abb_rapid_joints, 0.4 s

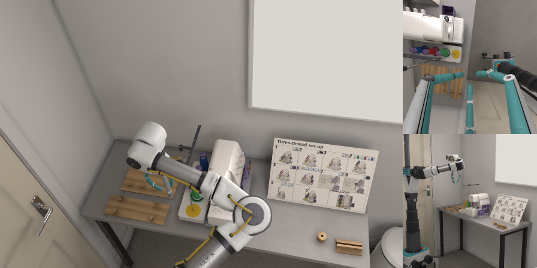R joints 109 52 -85 120 109 -101 -77, 484 -199 1160, 0 -1 -100, -84 54 0, 33, tips 0 -22 199, 21 13 199, -19 11 199. Torso joints 403. Base. Camera -184 -469 2281, 63 11 -77, 7 -99 -9
MoveAbsJ [109.1,52.1,-85.2,120.0,109.4,-101.3,-77.3], vmax, fine, tool0;
g_MoveTo 33.4;
Set_thumb [0.0,-22.3,199.1];
Set_index [21.5,12.6,199.2];
Set_middle [-19.0,11.3,199.4];
Set_torso [403.1];
Set_base [0.0,0.0,0.0];

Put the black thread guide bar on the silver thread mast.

Stop;
